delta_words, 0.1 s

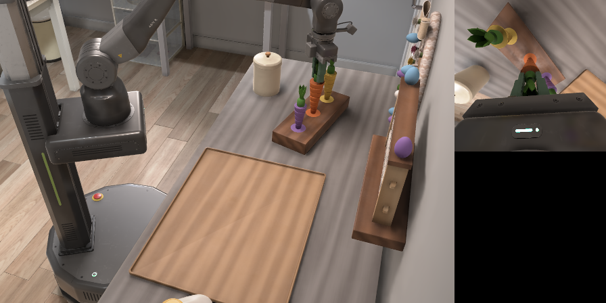R 270 750 1252, 0 100 0, 32 0 -95, 24. Base. Camera 934, -1 64 77, 100 1 0

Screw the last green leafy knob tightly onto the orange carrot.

R right 0 tipaway 0 open 10 B500500500
